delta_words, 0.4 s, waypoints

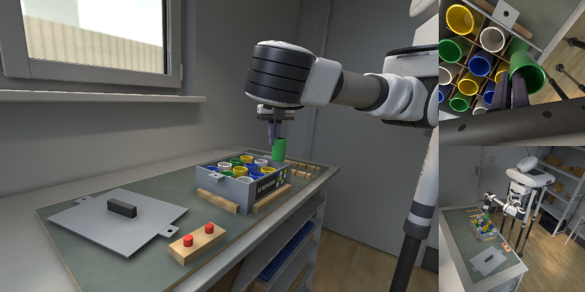R 188 140 709, 4 100 1, 100 -4 6, 5. Base. Camera 315, 1 22 97, 100 -4 0

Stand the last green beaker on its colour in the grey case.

R right 2 down 55 away 2 close 5
